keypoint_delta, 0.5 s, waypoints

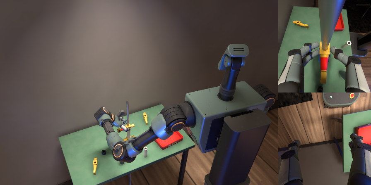R 466 1269 1297, 0 100 0, -95 0 -32, 126, tips 0 -75 146, 12 74 147, -12 74 147. L -74 1230 1192, 60 74 29, 43 0 -90, 28, tips 0 23 146, 12 -22 147, -12 -22 147. Base. Camera 1422, 0 62 78, 100 0 0

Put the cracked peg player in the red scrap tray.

R500500500500500500500500500 L499500501491500519511500478t500480492i500516495m500516495 B500500500
